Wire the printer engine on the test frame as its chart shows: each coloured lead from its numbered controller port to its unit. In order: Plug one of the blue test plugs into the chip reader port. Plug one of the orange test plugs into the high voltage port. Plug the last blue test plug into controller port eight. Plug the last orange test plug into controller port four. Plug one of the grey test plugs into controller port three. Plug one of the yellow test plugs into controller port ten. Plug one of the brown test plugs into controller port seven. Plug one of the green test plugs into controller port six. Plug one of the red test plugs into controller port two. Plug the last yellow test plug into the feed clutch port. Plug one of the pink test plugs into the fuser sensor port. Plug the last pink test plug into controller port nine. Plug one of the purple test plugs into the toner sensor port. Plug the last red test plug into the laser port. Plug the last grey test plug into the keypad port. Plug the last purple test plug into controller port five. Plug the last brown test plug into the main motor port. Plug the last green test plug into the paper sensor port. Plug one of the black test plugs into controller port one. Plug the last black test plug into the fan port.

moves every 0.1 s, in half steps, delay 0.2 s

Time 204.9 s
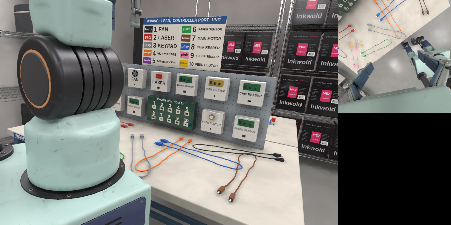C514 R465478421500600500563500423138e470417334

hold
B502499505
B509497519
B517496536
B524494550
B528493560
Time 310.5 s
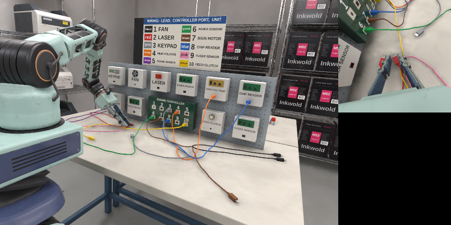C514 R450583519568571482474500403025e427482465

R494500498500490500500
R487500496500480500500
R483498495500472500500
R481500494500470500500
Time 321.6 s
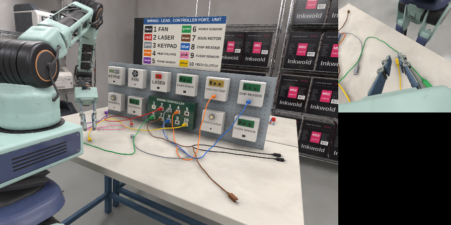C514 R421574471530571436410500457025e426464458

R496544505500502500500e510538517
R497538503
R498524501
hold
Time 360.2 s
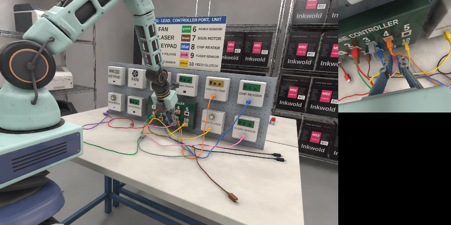C514 R511571501529581551587500451015e465443422

R506500508
R505500510
R505500510
R507500512
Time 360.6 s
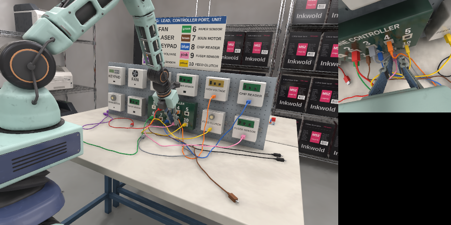C514 R512571503529581551587499451015e465444423

R510500515
R511500520
R512502522
R511502520
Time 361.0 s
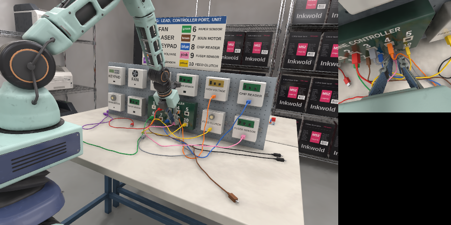C514 R513571505529581551587500451015e465445424

hold
hold
R509502513
R506502508
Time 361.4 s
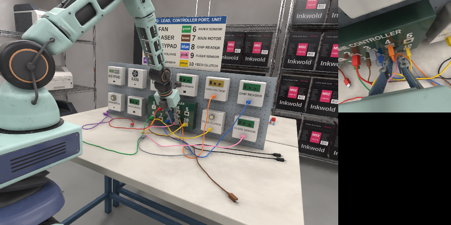C514 R513571505529581550587500451015e465445424

R503502505
hold
R503500503
hold
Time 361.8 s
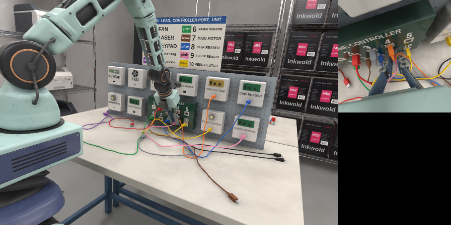C514 R513571505529581551587499451015e466445424

hold
R505500510
R508500515
R511500518
R513500520
hold
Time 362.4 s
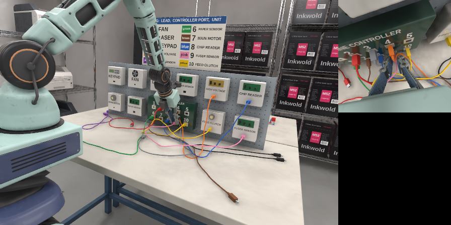C514 R513571505529582550587500451015e465445424

hold
R510500515
R507500512
R506500508
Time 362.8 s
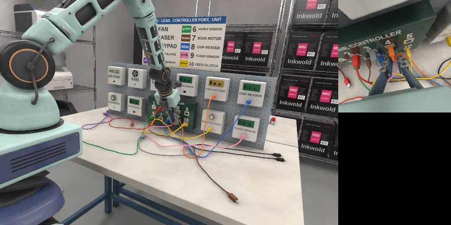C514 R514571505529582550587500451015e465445424

R505500506
hold
R505500506
hold
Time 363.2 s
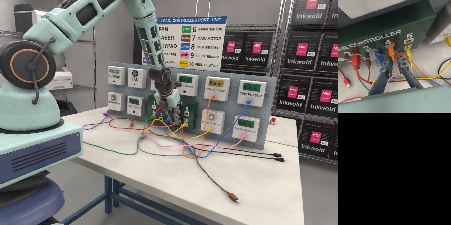C514 R513571505529581551587500451015e466445424

hold
R497500495
R490500483
R480498463
R470498445
R467498442
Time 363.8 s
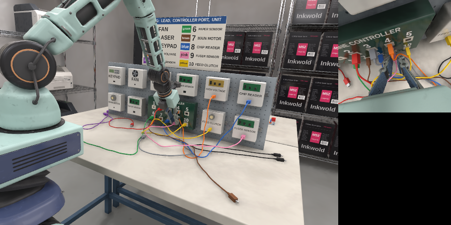C514 R512571503530581551587499451015e465443421

R467498442
R466498444
R469498447
R478498460
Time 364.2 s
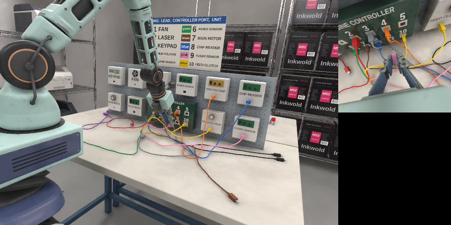C514 R505570490530581551587499451015e463437414

R484500475
R492500485
R498500493
R499500498
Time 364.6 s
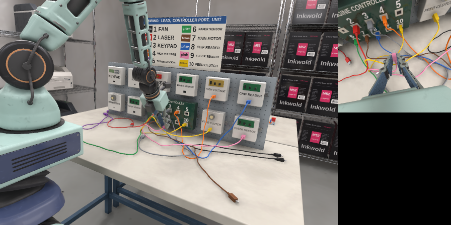C514 R500570482529581551587499451015e462435411

hold
hold
hold
R508498509
R517496520
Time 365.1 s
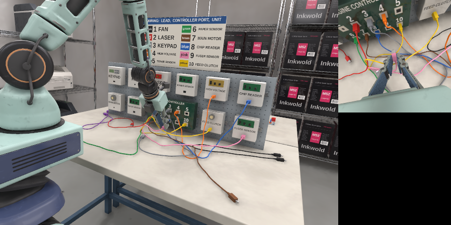C514 R500570482529581551587499451015e462435411

R527494531
R533492539
R533494543
R531496542
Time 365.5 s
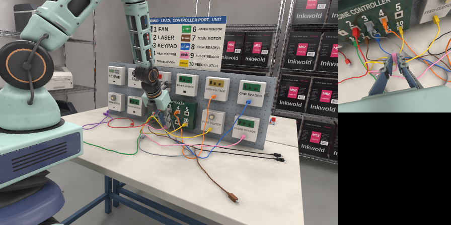C514 R504569487529581551587500451015e463437413

R529498544
R523502544
R512510537
R503514526
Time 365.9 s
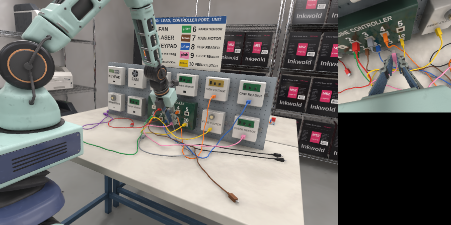C514 R511568496529581551587500451015e465441418

R498510514
R498506506
hold
hold
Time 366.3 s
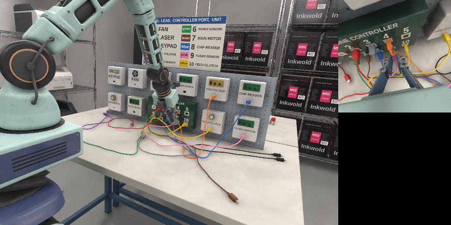C514 R512570501529581551587499451015e465443421

hold
R503504505
R504506509
R504506509
R504504509
